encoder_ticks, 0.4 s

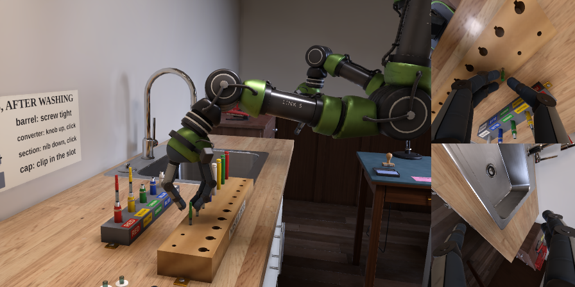R joints 20 -22 137 0 -109 2, 393 -338 201, 67 -27 -70, 64 -26 72, 126, tips 0 -75 146, 12 74 147, -12 74 147. L joints 13 1 101 -19 -66 -150, 510 352 96, 0 0 -100, 76 65 0, 12, tips 0 15 145, 12 -14 146, -12 -14 146. Torso joints 830. Base. Camera 260 1032 365, 27 -94 -20, -96 -28 2
2277,1798,3602,2048,812,2071,126,0,-75,146,12,74,147,-12,74,147,2195,2055,3198,1833,1294,340,12,0,15,145,12,-14,146,-12,-14,146,830,0,0,2048

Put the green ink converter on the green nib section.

2277,1797,3602,2048,813,2071,126,0,-75,146,12,74,147,-12,74,147,2195,2054,3190,1831,1303,344,13,0,16,145,12,-14,146,-12,-14,146,830,0,0,2048
